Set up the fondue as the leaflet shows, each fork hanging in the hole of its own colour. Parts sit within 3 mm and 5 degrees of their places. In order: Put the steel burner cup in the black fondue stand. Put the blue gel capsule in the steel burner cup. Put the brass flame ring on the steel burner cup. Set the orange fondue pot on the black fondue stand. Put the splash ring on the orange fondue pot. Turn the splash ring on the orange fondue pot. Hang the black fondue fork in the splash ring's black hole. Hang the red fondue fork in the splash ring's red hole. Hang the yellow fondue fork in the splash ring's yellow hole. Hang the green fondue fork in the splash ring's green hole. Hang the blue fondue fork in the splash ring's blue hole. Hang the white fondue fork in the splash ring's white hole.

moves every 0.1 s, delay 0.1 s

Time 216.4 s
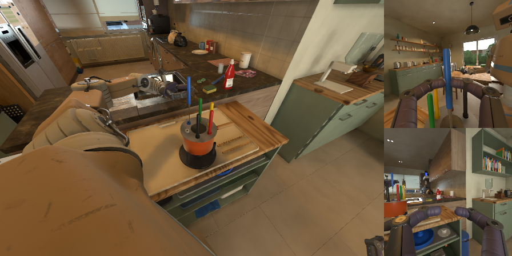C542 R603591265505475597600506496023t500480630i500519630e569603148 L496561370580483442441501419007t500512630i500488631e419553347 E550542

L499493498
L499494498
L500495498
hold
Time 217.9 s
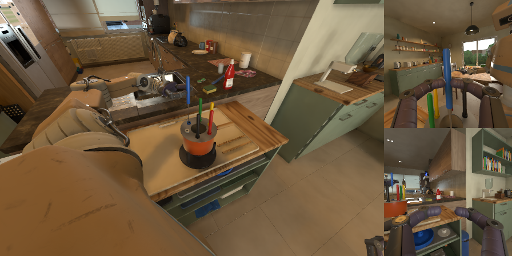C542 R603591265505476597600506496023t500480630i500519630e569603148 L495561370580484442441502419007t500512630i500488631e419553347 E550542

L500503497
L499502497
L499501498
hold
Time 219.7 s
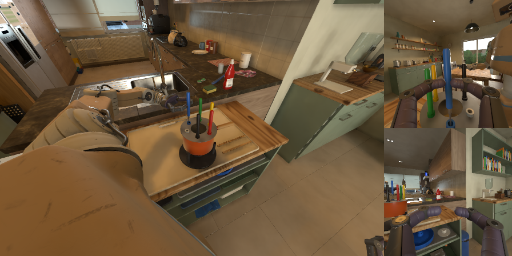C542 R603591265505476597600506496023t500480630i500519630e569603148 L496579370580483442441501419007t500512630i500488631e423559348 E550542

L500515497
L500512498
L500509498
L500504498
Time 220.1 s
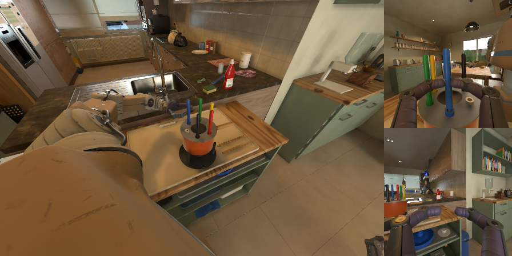C542 R603591265505476597600506496023t500480630i500519630e569603148 L496585370580483442441502419007t500512630i500488631e426563348 E550542

L500501498
hold
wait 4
Lt500494496i500509495
Lt500498499i500503499
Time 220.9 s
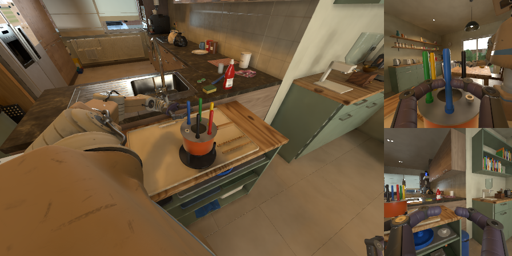C542 R603591265505476597600506496023t500480630i500519630e569603148 L496587370580483442441502419007t500512630i500488631e427564348 E550542

Lt500501500i500499500
Lt500503500i500497500
Lt500506500i500494500
Lt500507500i500493500
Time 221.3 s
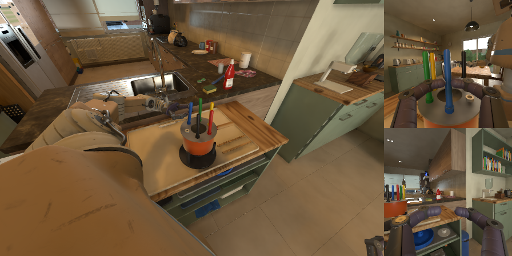C542 R603591265505475597600506496023t500480630i500519630e569603148 L496587370580483442441502419010t500514630i500487631e427564348 E550542

hold
Lt500502500
hold
hold
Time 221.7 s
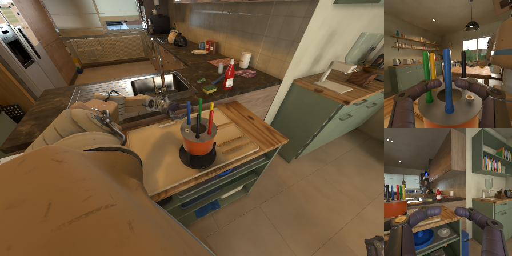C542 R603591265505476597600506496023t500480630i500519630e569603148 L496587370580483442441502419022t500520630i500481631e427564348 E550542

hold
hold
hold
hold
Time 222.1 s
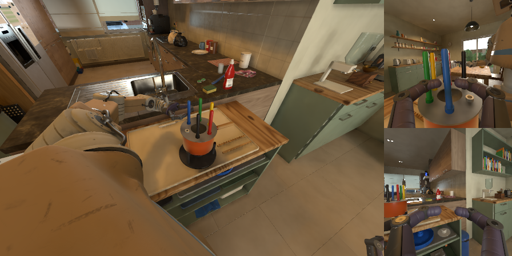C542 R603591265505476597600506496023t500480630i500519630e569603148 L496587370580483442441502419022t500520630i500481631e427564348 E550542

hold
hold
hold
hold
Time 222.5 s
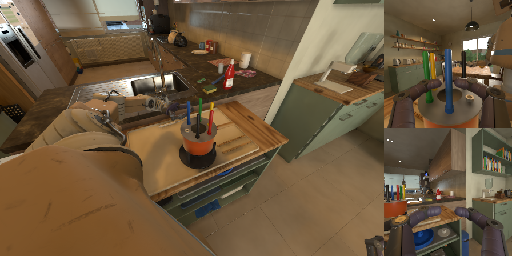C542 R603591265505476597600506496023t500480630i500519630e569603148 L496587370580483442441502419022t500520630i500481631e427564348 E550542

hold
hold
hold
hold
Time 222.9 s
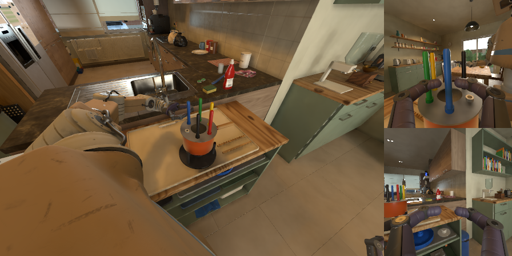C542 R603591265505476597600506496023t500480630i500519630e569603148 L496587370580483442441502419022t500520630i500481631e427564348 E550542

hold
L499496499
L498494500
L495489502
L493485503
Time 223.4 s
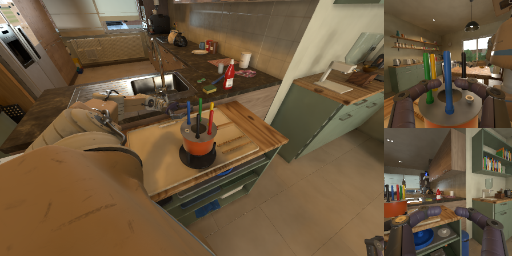C542 R603591265505476597600506496023t500480630i500519630e569603148 L495585371580484442441501419022t500520630i500481631e427564348 E550542

L492482505503498500500
L494484507506496499500t500498500i500501499
L498491510512494497500t500495499i500507497
L503497512519491496500t500496500i500504500
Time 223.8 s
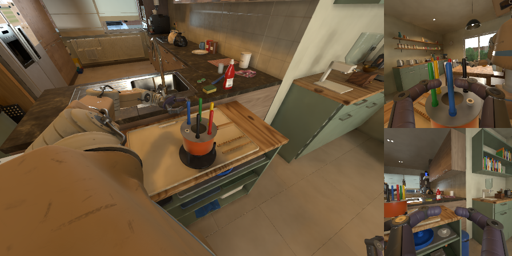C542 R603591265505475597600506496023t500480630i500519630e569603148 L492580374582486444444507417021t500519630i500481631e424560348 E550542

L507505513525488496500t500495497i500508496
L508511514529487497500t500500501i500500501
L507515515531488498500t500497498i500506497
L505516516532489499500t500503502i500498502
